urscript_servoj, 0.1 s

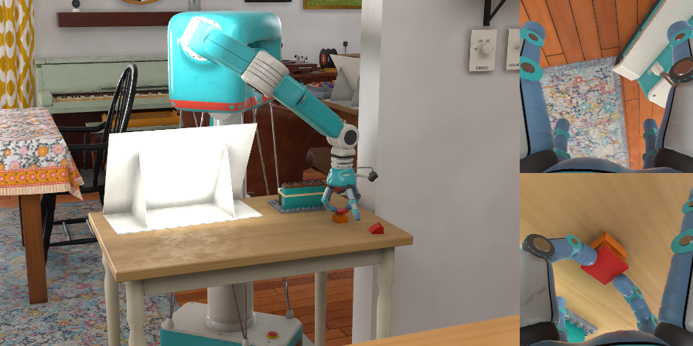R joints 65 47 -98 82 -99 54 6, 460 -281 772, 0 0 -100, -69 -72 0, 26, tips 0 -21 111, 87 0 116, 0 19 111, -80 0 120. L joints -38 7 2 47 64 -14 97, -131 349 475, 7 -3 -100, 97 -22 8, 126, tips 0 73 123, 73 0 123, 0 -73 123, -73 0 123. Torso joints 513. Base. Camera 941 -2167 1339, -35 91 -23, 93 36 0
servoj([1.1355, 0.8271, -1.7029, 1.4288, -1.7275, 0.9368, 0.0996]) # right
rq_move(202) # right
set_thumb([0.000, -0.021, 0.111]) # right
set_index([0.087, 0.000, 0.116]) # right
set_middle([0.000, 0.019, 0.111]) # right
set_ring([-0.080, 0.000, 0.120]) # right
servoj([-0.6685, 0.1145, 0.0301, 0.8205, 1.1145, -0.2367, 1.6884]) # left
rq_move(0) # left
set_thumb([0.000, 0.073, 0.123]) # left
set_index([0.073, 0.000, 0.123]) # left
set_middle([0.000, -0.073, 0.123]) # left
set_ring([-0.073, 0.000, 0.123]) # left
set_torso([0.513])
set_base([0.000, 0.000, 0.0000])

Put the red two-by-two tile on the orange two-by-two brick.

servoj([1.1292, 0.8154, -1.7057, 1.4112, -1.7292, 0.9376, 0.1012]) # right
rq_move(232) # right
set_thumb([0.000, -0.018, 0.109]) # right
set_middle([0.000, 0.014, 0.108]) # right
set_base([0.000, 0.000, 0.0002])
